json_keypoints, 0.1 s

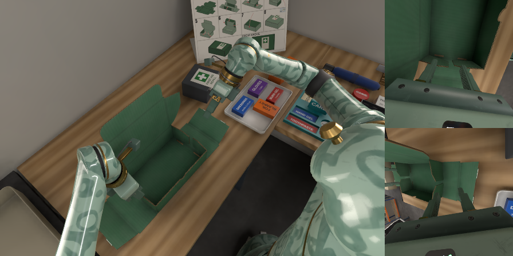R 520 -213 115, 18 49 -85, 21 -87 -45, 44. L 554 115 81, -1 -16 -99, -99 13 -1, 56. Base. Camera 261 198 724, 36 -44 -82, -80 -60 -2
{"right": {"points": [498.7, -272.1, 217.5, 513.7, -185.7, 129.7, 526.8, -240.8, 100.8]}, "left": {"points": [555.6, 134.3, 199.2, 516.9, 119.8, 80.3, 591.8, 110.3, 81.1]}, "base": [0.0, 0.0, 0.000]}

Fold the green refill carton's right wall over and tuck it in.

{"right": {"points": [496.6, -304.6, 202.3, 520.5, -221.2, 113.5, 520.4, -277.3, 83.6]}, "left": {"points": [557.2, 134.2, 193.6, 517.1, 120.0, 75.2, 592.3, 110.5, 75.1]}}
